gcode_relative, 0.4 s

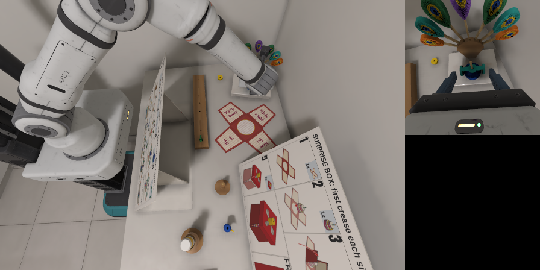R 667 216 79, 13 64 -76, 98 -19 1, 76. Camera 504 -273 636, -6 44 -90, 100 -1 -7

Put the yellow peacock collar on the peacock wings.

G91 G1 X-53.8 Y7.3 Z17.4 A-0.1 B0.1 C-5.7 S44.2
